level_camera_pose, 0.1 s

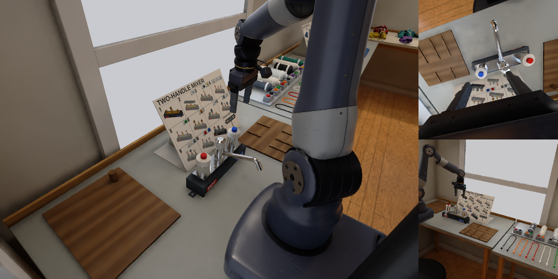R 117 373 689, 0 100 0, -59 -1 -81, 80. Base. Camera 655, 2 61 79, 100 -3 0
R529593422500600500441499419080 B500500500

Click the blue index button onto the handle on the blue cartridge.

done
